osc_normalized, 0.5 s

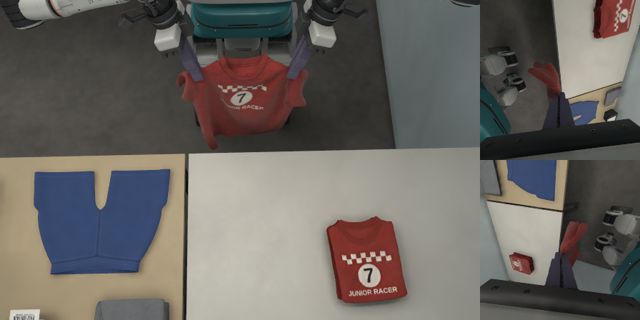R 338 -113 305, 30 31 -90, -95 4 -30, 3. L 336 118 302, 30 -30 -91, 95 5 29, 3. Base. Camera 848 -12 1246, -29 0 -96, 2 100 -1

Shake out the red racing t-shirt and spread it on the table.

[0.009, -0.002, -0.494, -0.011, 0.163, 0.032, 0.99, 0.014, 0.004, -0.488, 0.002, 0.157, -0.026, 0.99, 0.000, 0.000, 0.000]
